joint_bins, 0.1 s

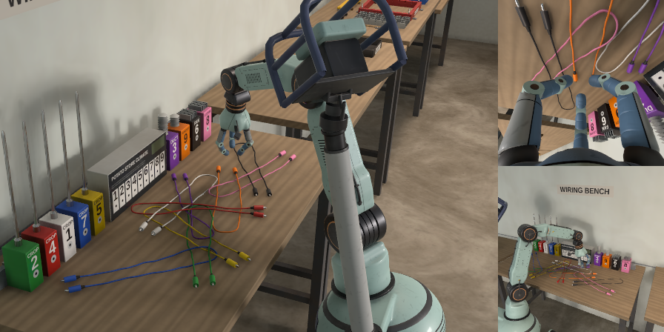R joints 31 3 96 1 58 -29, 418 -259 121, 11 -19 -98, 99 -2 12, 30, tips 0 -23 147, 20 11 147, -20 11 147. Torso joints 80. Base. Camera -301 1491 1005, 32 -84 -45, -93 -37 3

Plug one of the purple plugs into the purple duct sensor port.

123 129 129 123 121 176 54 128 128 128 128 128 128 128 128 128 128 128 128 128
